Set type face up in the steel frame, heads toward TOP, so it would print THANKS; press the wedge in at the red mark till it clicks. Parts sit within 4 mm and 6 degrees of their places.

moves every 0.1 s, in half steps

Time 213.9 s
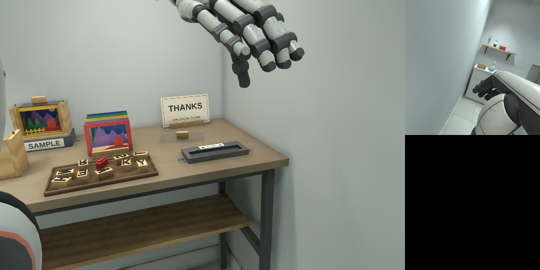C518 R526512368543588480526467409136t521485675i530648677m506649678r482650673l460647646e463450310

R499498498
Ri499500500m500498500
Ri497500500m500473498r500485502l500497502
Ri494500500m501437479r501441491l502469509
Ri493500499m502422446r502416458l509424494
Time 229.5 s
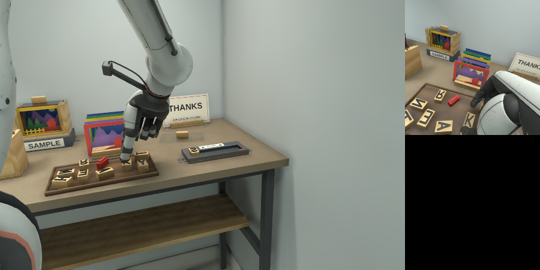C518 R448568424464593491477500597030t521531677i521602678m509562605r486557594l470556585e464452315

R504516501
R505530505500502500500
R504530505
R502522501t500503500i500497500
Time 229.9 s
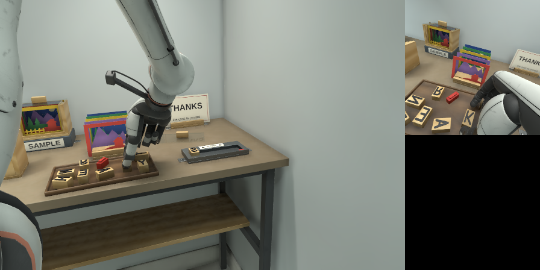C518 R448573425463593491477500597030t521531677i521602678m509562605r486557594l470556585e465454318

R501514498t500505500i500495500
R501510498t500505500i500495500
R499504498t500505500i500495500
Rt500504500i500495500
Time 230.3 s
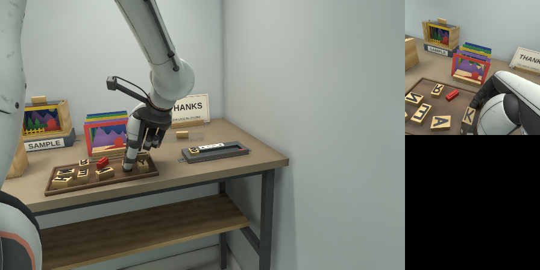C518 R449575425463593491477500597021t521537677i521597678m509562605r486557594l470556585e465455320

Rt500504500i500495500
Rt500501500i500498500
Rt501506498i501494498m500500499r500500499l500500498
Rt501511497i502488497m500500495r500500496l501500496
Rt501515496i502485496l501501496
Rm500500495r500500496l501501496
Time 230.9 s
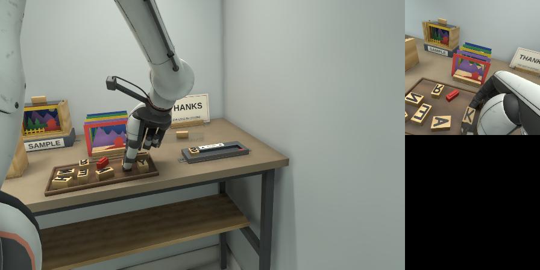C518 R449575425464593491477500597019t522538676i522595678m509562601r486557590l470556581e465455320

R499496498m500500496r500500496l501501496
R499484498502500499500m500500496r500500496
R501472498504500499500m500500496r500501496l500501497
R506468498501504504500m500500496r499501496l500501497
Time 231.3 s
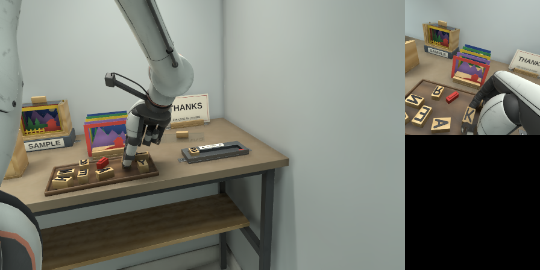C518 R449572425464593493477499597018t521539676i522595678m510562596r487557586l470557577e465454318

R513472503494510508500m500500496r499501496l500501497
R521478507485514512500m500500496r499501496l500501497
R523482508480518516500
R527488509475522515500m500501497r500502498l500501498
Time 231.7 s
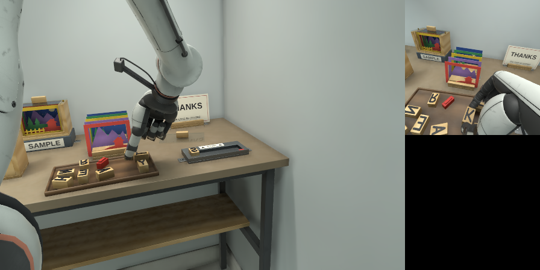C518 R452567426455588488488507599018t521539676i522595678m510562591r486558581l469559574e466454318

R530490510471524516500
R530494510469524515500
R530494510468526513500m500501499r499502499
R527492509468528511500
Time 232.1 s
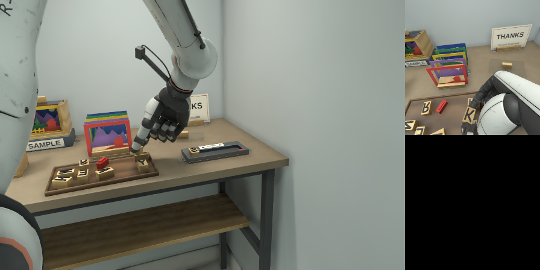C518 R457565428442579479504529596019t521539676i522595678m510563589r486560580l469559573e470457324

R529492509467530509500
R529494509467530507500
R527496509466530505500
R527496509468532503500
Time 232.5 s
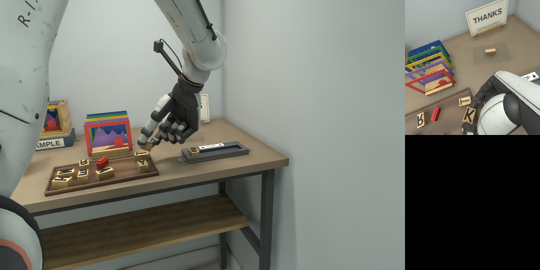C518 R463564430432568475523553582019t521539676i522595678m510564588r485561580l469559572e473461328

R527496509466532499500
R527496507466534497500
R527496507467536494500
R526496505469538492500
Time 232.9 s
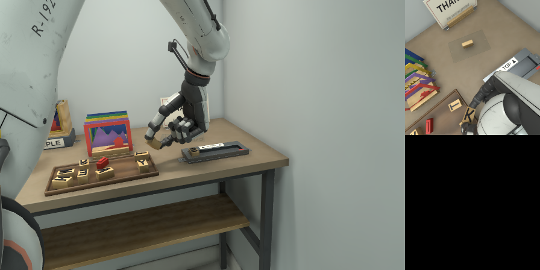C518 R469563433426563478543570557019t521539676i522595678m510564588r485561580l469559572e474464332

R524498506471538491500
R524498506470540490500
R524498506469542486500
R524496506472542483500
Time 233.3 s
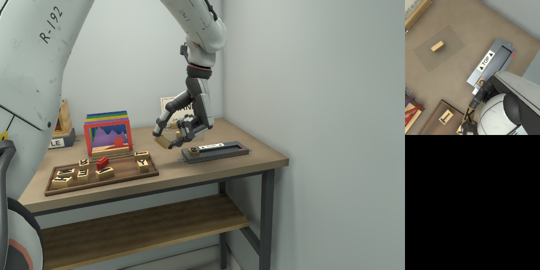C518 R475563435425565488562575524019t521539676i522595678m510564588r485561580l469559572e474467335

R522496506474542482500
R522496504476544480500
R520496505477546477500
R520496505480546474500
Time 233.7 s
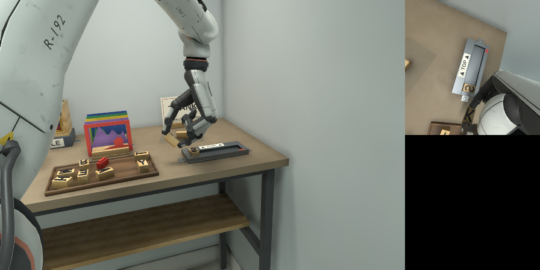C518 R481563437434575500574566487019t521539676i522595678m510564588r485561580l469559572e472469339

R518498503482546474500
R518498503486546471500
R516498506488548470500
R516500506489548468500
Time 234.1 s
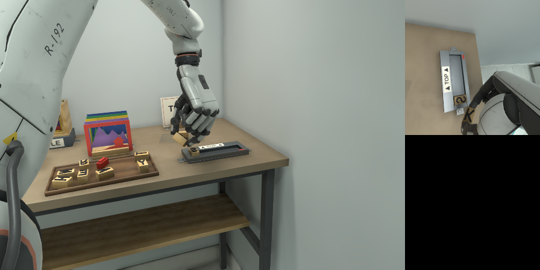C518 R487563439454588513575547453019t521539676i522595678m510564588r485561580l469559572e469472342

R516500506490548465500
R514500505494548464500
R512502505498548463500
R512504507500546463500
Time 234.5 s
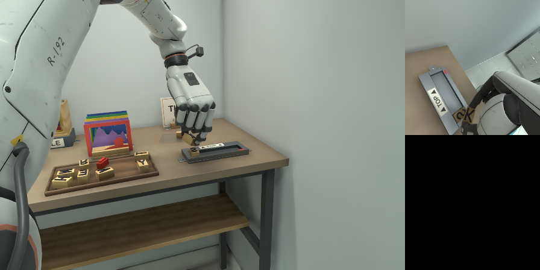C518 R492564441481596520563528428019t521539676i522595678m510564588r485561580l469559572e464477348

R512506507502546462500
R512506505504542464500
R512506505507538465500
R509508504507530471500
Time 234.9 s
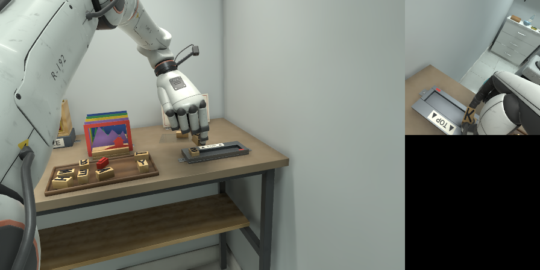C518 R497565443519595524539515409019t521539676i522595678m510564588r485561580l469559572e460484353

R507510502506524478500
R505512503504516484500
R502512501502508491500
R502508499
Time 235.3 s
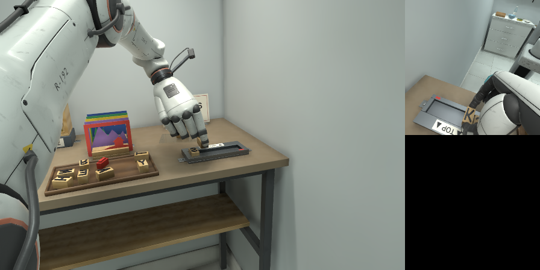C518 R499567444534591524529514405019t521539676i522595678m510564588r485561580l469559572e459489357

hold
hold
R498508499
R496518499
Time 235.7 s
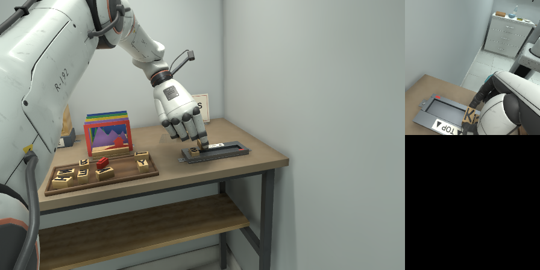C518 R499569444534591524529514405019t521539676i522595678m510564588r485561580l469559572e459490357

R498520501
R499516498
R500510494
R502504491498500501500
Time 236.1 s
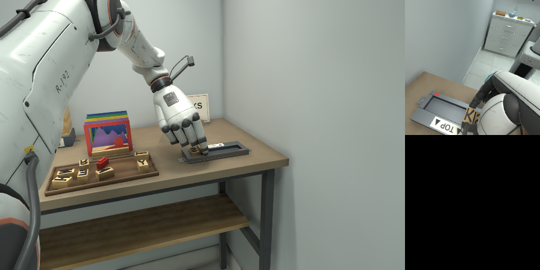C518 R498573443534591524529514405019t521539676i522595678m510564588r485561580l469559572e458490357

R501502496493500498500
R498504501486500495500
R495502504482500495500
R491502505482500497500t501511498i501490498
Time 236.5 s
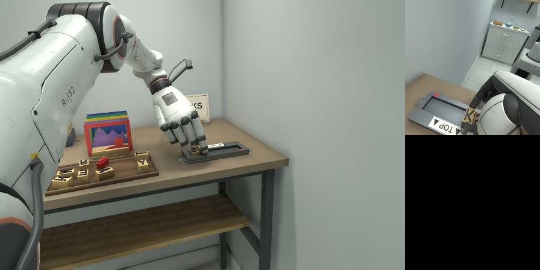C518 R498573444536592514530503405019t521538676i522594678m510564588r485561580l469559572e458499361

R492504502491502496500t500504499i500497499
Rt500499500i500501500
R499500498500500500500t500498500i500501500
R499498498t500498500i500501500
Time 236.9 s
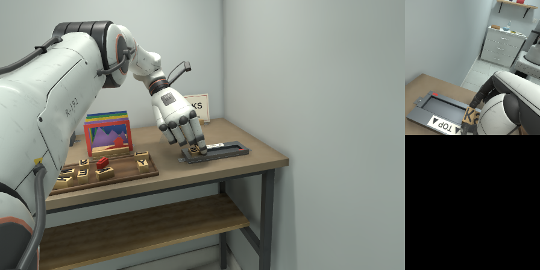C518 R497573444537592512529500404022t522537676i521596678m510564588r485561580l469559572e457505364

Rt499497500i500502500
Rt499497500i500503500
Rt500497500
Rt500497500i500501500
hold
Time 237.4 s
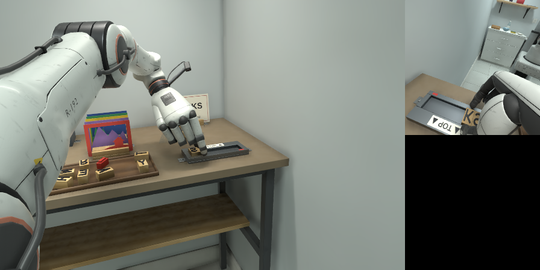C518 R497573444537592512529500404027t521533676i521599678m510564588r485561580l469559572e457505364

Rt500499500r501500500l499500500
R501496498t500499500i500502500m500499503r501499502l499499502
R499482498t500498500m500499508r501498506l499500504
R495468497500498500500i500502500m499500510r500498505l501499505
R478466487499488498500i500501500m499500509r499498510l502497508
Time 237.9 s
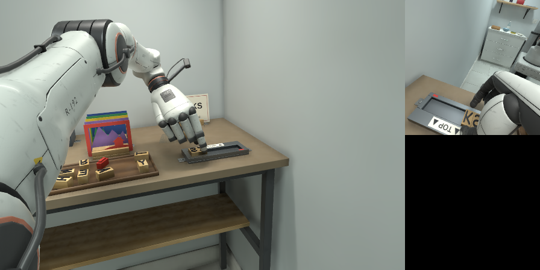C518 R497570444537592512530500404029t521532676i521601678m509563596r486559585l468559576e457504363

R459474480499478498500i500501500m499500508
R443478472501470498500m500500503r500499506l501500504
R435482468501466498500m500500503r500500503l501500502
R426484466501462498500t500500501m500500503l501500502
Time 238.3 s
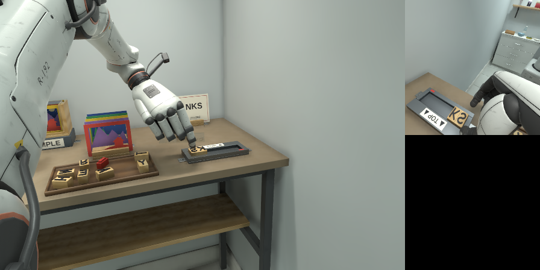C518 R486566439536591520549500413030t521531676i521603678m509563602r486557592l469557582e450484353

R410484460501454498500m500500503
R403486456501448498500m500500502r500500501
R400490455501448498500
R403494456502448499500
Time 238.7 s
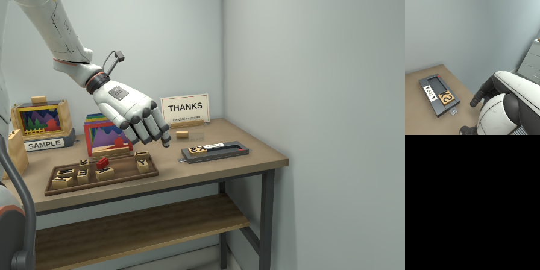C518 R464563432528590535578500438030t521531677i521603678m509562605r486557594l470556584e441466335

R403496458502448499500m500500501
R405498458502448499500
R406500460502448499500
R404502460502446499500
